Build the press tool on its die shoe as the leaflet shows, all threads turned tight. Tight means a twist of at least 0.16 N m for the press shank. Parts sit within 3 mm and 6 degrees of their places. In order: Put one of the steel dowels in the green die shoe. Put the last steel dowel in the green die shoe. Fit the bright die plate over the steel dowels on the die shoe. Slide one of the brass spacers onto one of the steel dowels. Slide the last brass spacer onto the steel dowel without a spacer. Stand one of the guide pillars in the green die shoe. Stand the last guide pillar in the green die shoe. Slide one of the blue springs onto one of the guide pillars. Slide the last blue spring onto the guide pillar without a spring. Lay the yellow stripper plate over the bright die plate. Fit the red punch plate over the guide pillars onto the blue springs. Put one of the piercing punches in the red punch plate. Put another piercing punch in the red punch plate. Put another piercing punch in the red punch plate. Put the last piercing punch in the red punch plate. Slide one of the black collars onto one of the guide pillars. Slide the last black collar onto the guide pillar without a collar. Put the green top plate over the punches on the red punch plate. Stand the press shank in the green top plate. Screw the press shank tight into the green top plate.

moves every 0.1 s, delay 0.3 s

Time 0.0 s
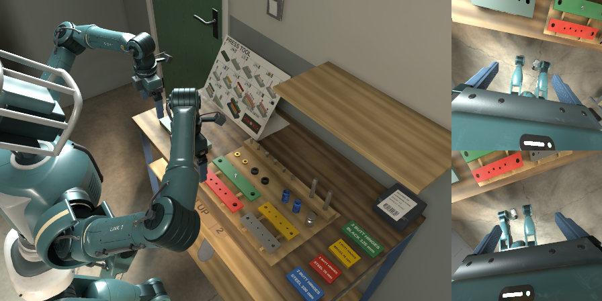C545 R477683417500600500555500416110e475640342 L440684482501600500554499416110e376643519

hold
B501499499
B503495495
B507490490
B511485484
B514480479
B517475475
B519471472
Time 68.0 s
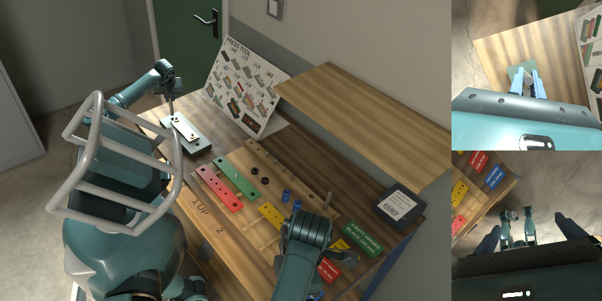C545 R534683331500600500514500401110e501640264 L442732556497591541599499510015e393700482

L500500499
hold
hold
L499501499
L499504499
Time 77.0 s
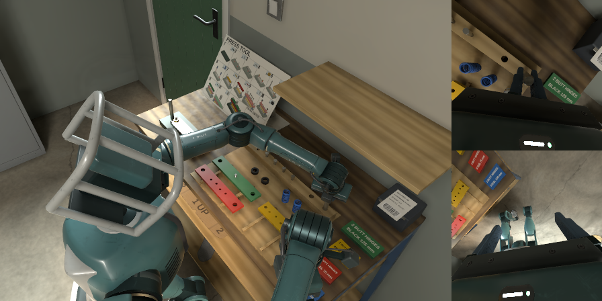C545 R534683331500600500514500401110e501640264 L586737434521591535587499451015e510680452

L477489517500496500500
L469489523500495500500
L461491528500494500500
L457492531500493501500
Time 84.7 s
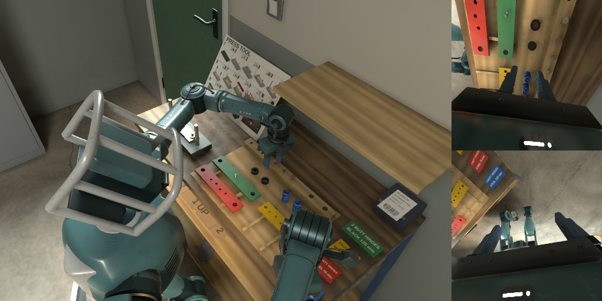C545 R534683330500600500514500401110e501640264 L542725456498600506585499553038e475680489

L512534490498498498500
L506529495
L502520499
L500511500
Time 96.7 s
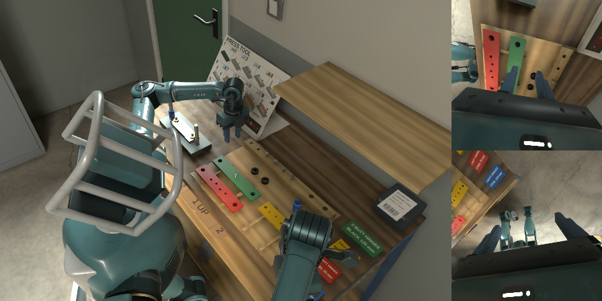C545 R534683331500600500514500401110e501641264 L508726488500600500581500559037e433685498

L539500461
L539501461
L539500461
L539499461
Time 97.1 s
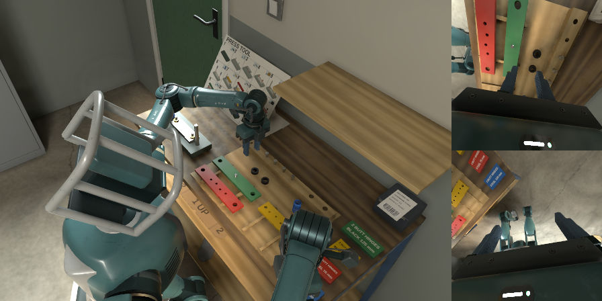C545 R534683330500600500514500401110e501640264 L525726471500600500581500559037e453686497

L539500461
L539501461
L537503463
L533512466
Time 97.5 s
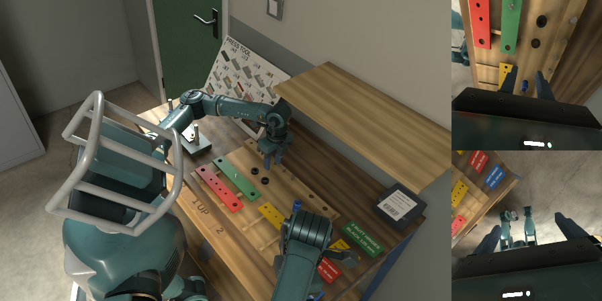C545 R534683331500600500514500401110e501640264 L541726455500600499581500559037e474687490

L529523471
L521533479
L513536487
L505532494500500499500
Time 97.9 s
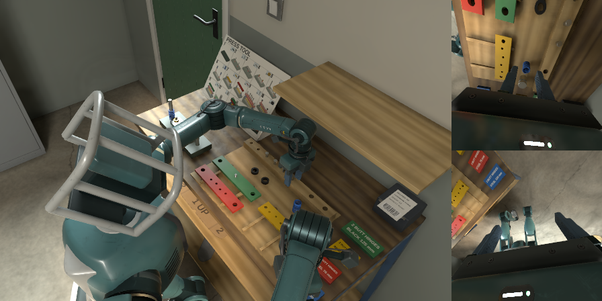C545 R534683330500600500514500401110e501640264 L557729440500600499581500559037e491688478

L502522498
L500512500
hold
hold
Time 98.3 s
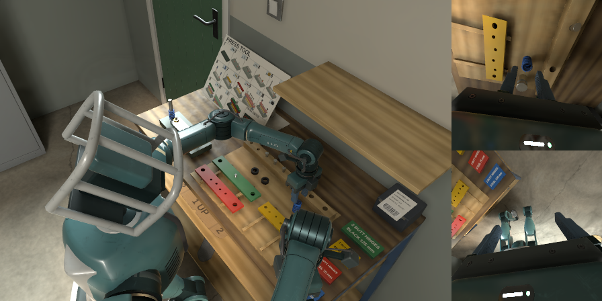C545 R534683331500600500514500401110e501640264 L562742435500600499581500559037e496693472

hold
L500502500
L500506501
L500513501
L500518501500499500500
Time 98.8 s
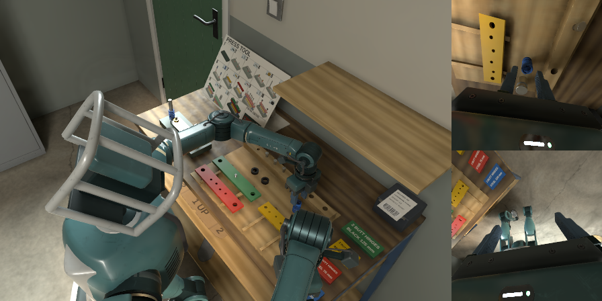C545 R534683330500600500514500401110e501641264 L562745435501600499581500559037e496695472

L500517500
L500513500
L500506500
hold
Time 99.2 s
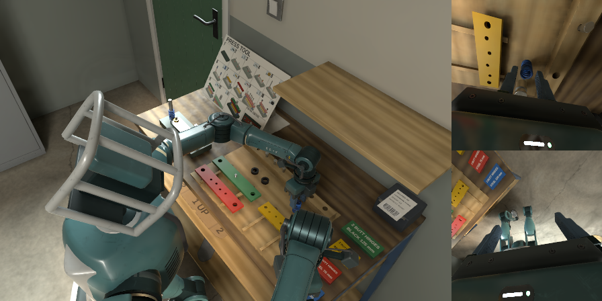C545 R534683330500600500514500401110e501641264 L562750435501600499581500559037e496697472

hold
L500500500500500500477
hold
hold
hold
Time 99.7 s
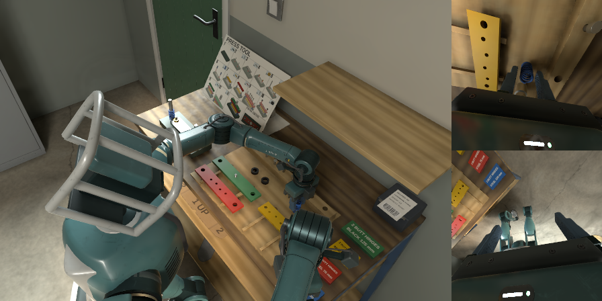C545 R534683330500600500514500401110e501641264 L562753435501600499580500559037e496698472

hold
hold
L500498500
L500496500
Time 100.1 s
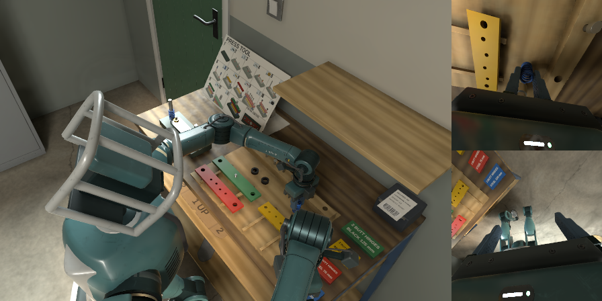C545 R534683330500600500514500401110e501641264 L562753435501600499580500559025e496698472

L499491501
L497488503
L492485508
L485482513
L477479520e479488522
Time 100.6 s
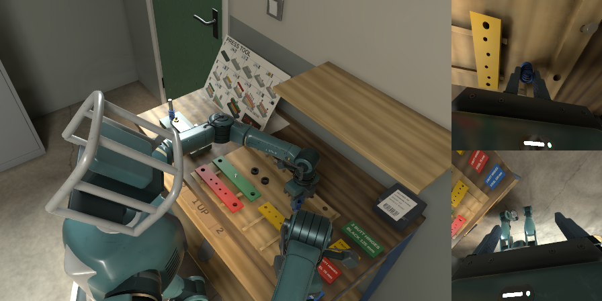C545 R534683330500600500514500401110e501641264 L561750435501600499581500559025e495698472

L471478526e472487526
L466476531
L463475532
L462473533
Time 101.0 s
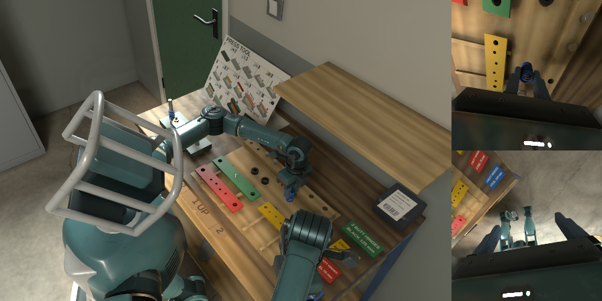C545 R534683330500600500514500401110e501640264 L554742442501600500580499559025e490694478

L463473533
L463474533
L463474533
L463475533
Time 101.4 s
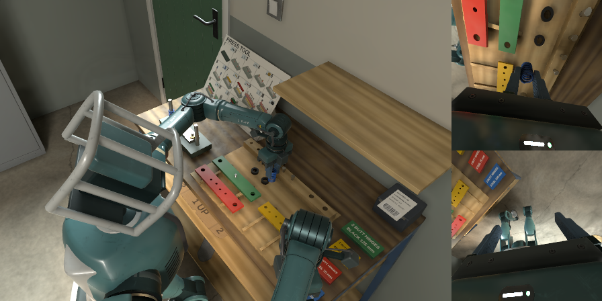C545 R534683331500600500514500401110e501641264 L538732455502600500581499559025e474689490

L463477533
L463479533
L463482533
L463484533
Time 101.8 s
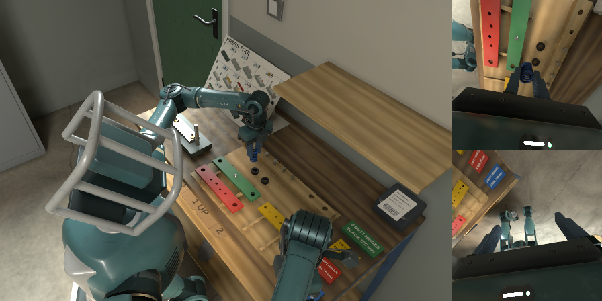C545 R534683330500600500514500401110e501641264 L522721469502600500581499559025e457686496

L462487533
L462491533
L463496533
L463499533
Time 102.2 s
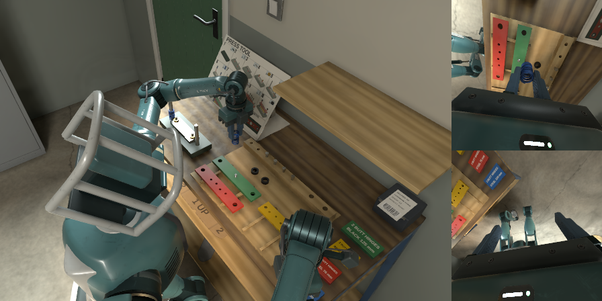C545 R534683330500600500514500401110e501641264 L507714483502600500581499559025e439684498

L463502533e463503493
L463505533e466503490
L464508532e467496488
L468510528e469487487
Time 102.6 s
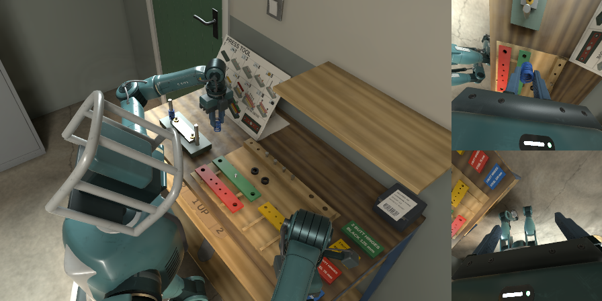C545 R534683331500600500514500401110e501641264 L491712497501600500581499559025e421683496

L473510524e474488488
L481510517e484494492
L488509510e491496495
L495507505e494499497
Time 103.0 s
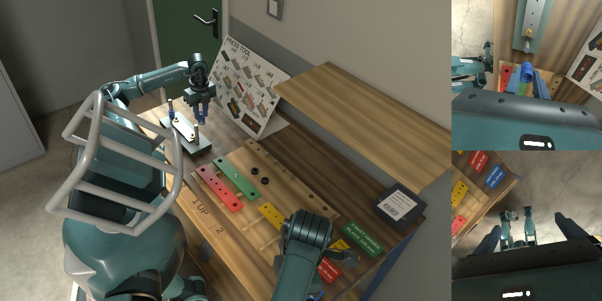C545 R534683331500600500514500401110e501640264 L476716510501600500581499559025e407682491

L498505502
L500502500
hold
hold
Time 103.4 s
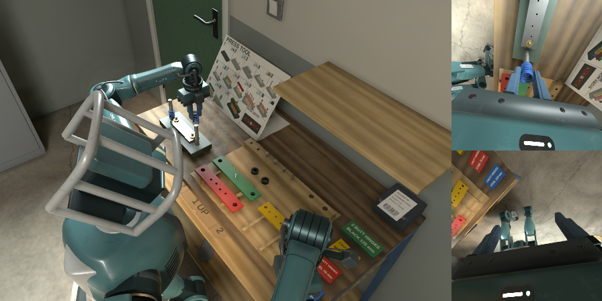C545 R534683330500600500514500401110e501640264 L472719514501600500581499559025e402680489

hold
L500501500
L500502500499501500500
L500504500
L500505500
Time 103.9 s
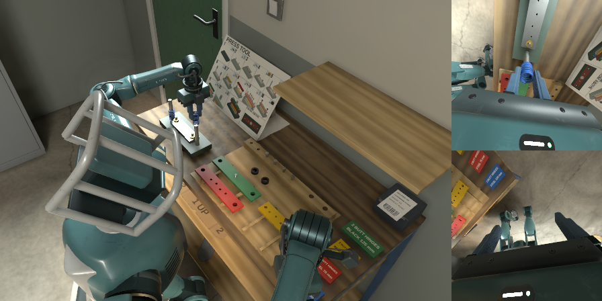C545 R534683330500600500514500401110e501640264 L472720514501600500581499559025e402680489

L499508499
L499512499
L500517500
L500521501
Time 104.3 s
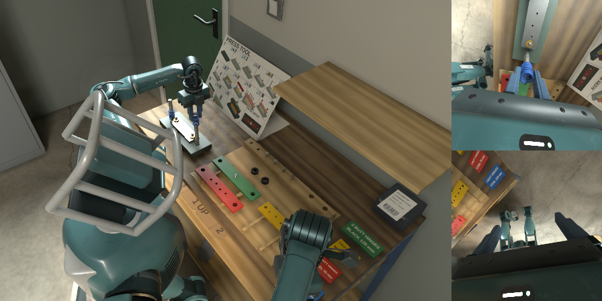C545 R534683331500600500514500401110e501640264 L472722514501600499581499558025e402680489

L500524500
L500525500
L500525500
L500525500
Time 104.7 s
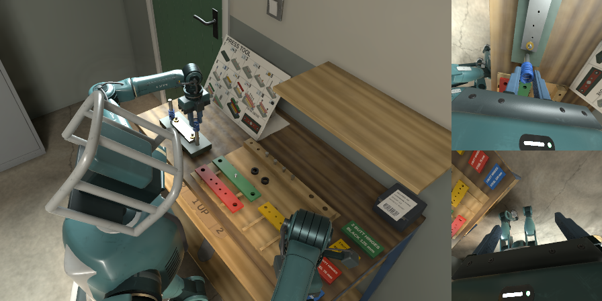C545 R534683331500600500514500401110e501640264 L472729514501600499581500559025e401679488

L500525500e501504501
L500523500
L500519500
L500514499
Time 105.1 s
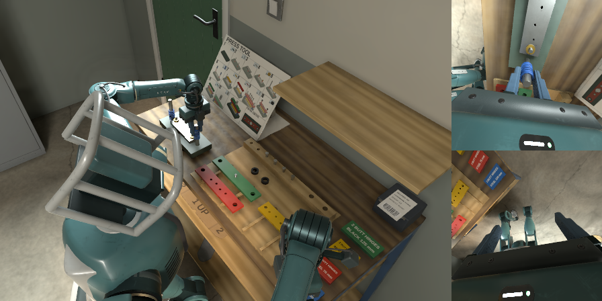C545 R534683330500600500514500401110e501640264 L472740514501600499581500559025e401679488

L500508499
L500504500
hold
hold
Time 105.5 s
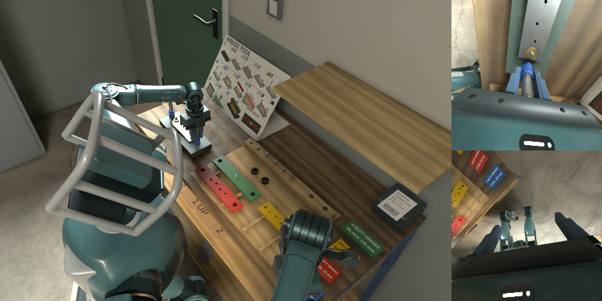C545 R534683331500600500514500401110e501640264 L472748513501600499581500559025e402680489

L500501500500500500511
hold
L500500500
hold
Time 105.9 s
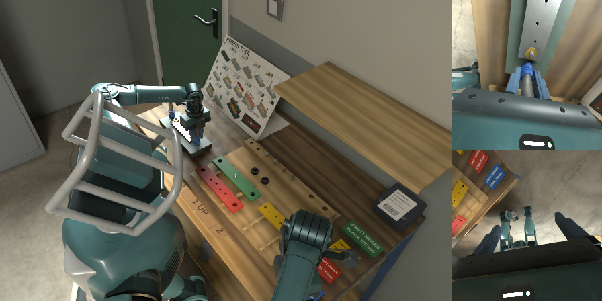C545 R534683330500600500514500401110e501640264 L472748514501600499581499559025e402680489

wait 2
L501500499
L502499498
L505498493
L510498487
L517498478500500500525
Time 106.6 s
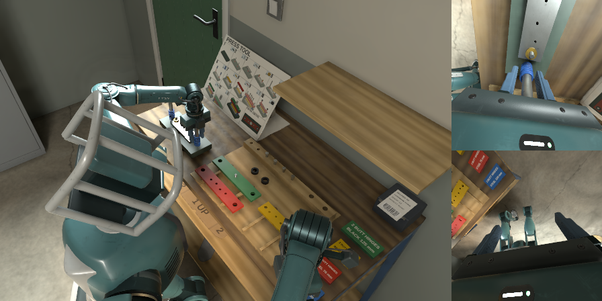C545 R534683330500600500514500401110e501640264 L472748513501600499581499559036e402680489

L524499470
L529500464
L532500461
L533499459
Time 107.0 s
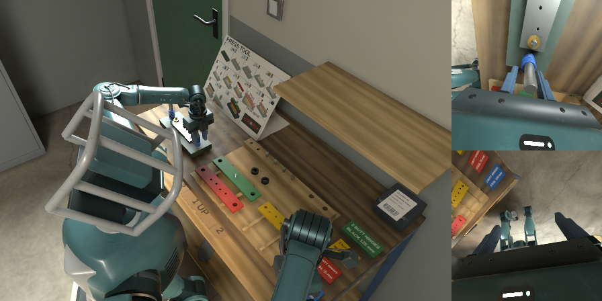C545 R534683331500600500514500401110e501640264 L476747508501600499581499559037e404680490

L533500458
L533500458
L533500458
L533500458
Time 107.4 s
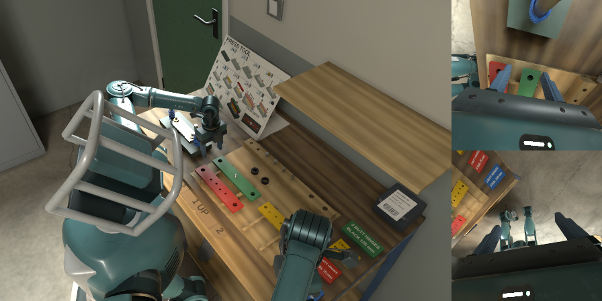C545 R534683331500600500514500401110e501640264 L489747492501600499581499559061e414682494

L533500458500500500500
L533499458
L533500458e552507497
L533500459
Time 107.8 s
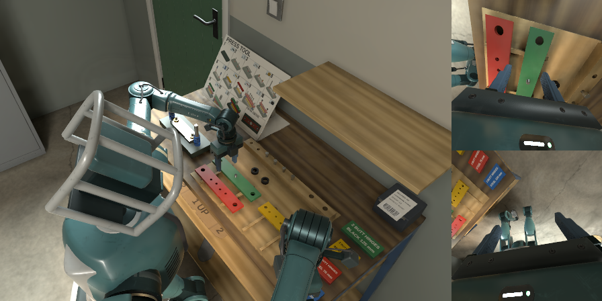C545 R534683331500600500514500401110e501640264 L503747474501600499581500559061e432686498

L534499459
L533500458
L533500459
L532500459
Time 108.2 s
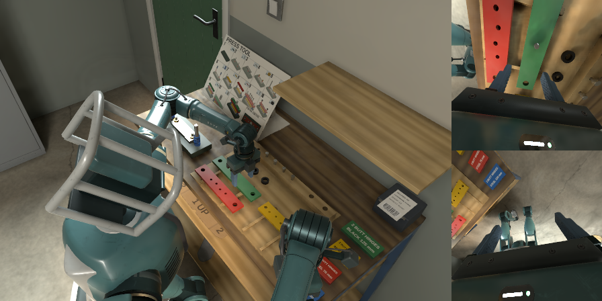C545 R534683330500600500514500401110e501641264 L517747457501600499581500559061e453689497

L533500459
L530501462
L526504467
L520508475
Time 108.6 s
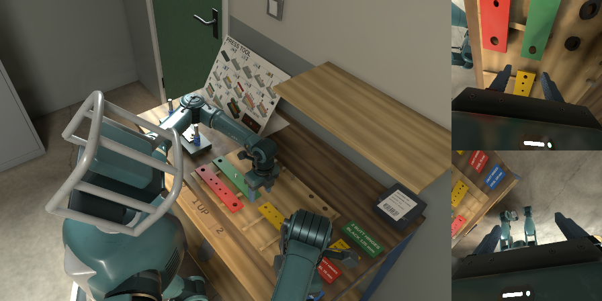C545 R534683331500600500514500401110e501640264 L531747439501600499581500559061e475692489

L513511483
L507511490
L503509496
L501506500
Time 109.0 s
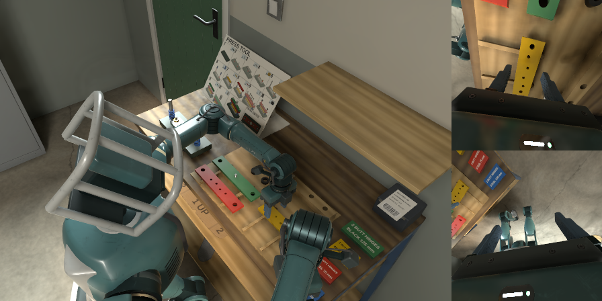C545 R534683330500600500514500401110e501641264 L542749425500600499581500559061e489694479

hold
hold
hold
L500502500501500500500
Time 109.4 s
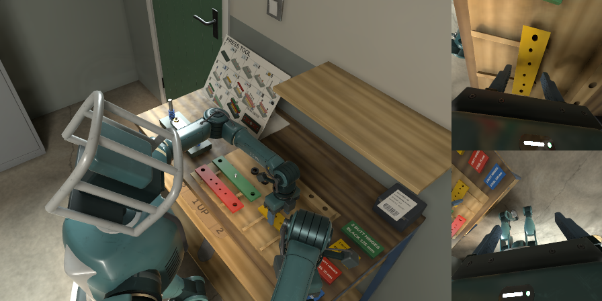C545 R534683331500600500514500401110e501641264 L544752422501600499581500559061e492696477

L500504500
L500509500
L500513500
L500513500
L500509499
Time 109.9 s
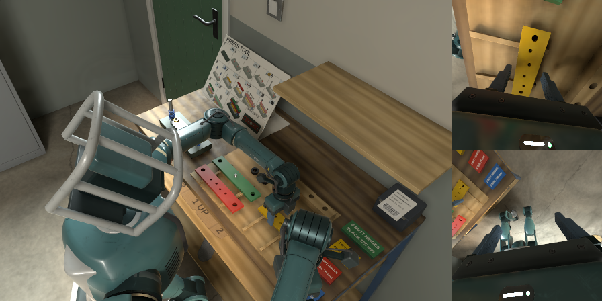C545 R534683330500600500514500401110e501641264 L544753422501600500581500559061e492696477

L500505499
hold
hold
L500500500500499500475
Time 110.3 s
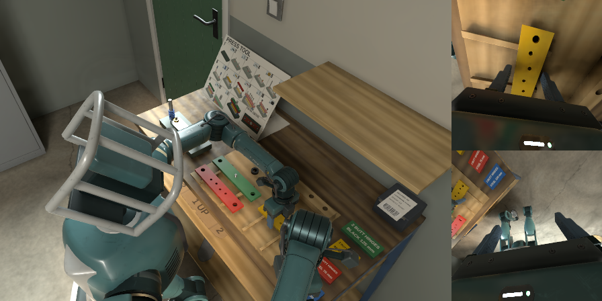C545 R534683330500600500514500401110e501641264 L544758422501600500581500559061e492698476

hold
L500500500500500500500
hold
hold
